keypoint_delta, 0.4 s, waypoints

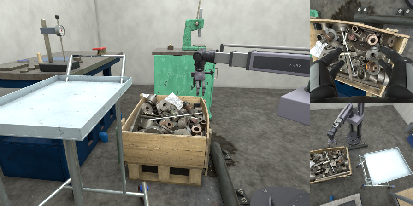R 297 407 1297, 8 97 24, 2 24 -97, 91, tips 18 -54 147, 18 53 146, -18 53 146, -18 -54 147. Camera 868, 0 36 93, 100 1 0

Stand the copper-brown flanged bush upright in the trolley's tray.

R500605500500500500500499500t500500499i500500500m500500500r500500500
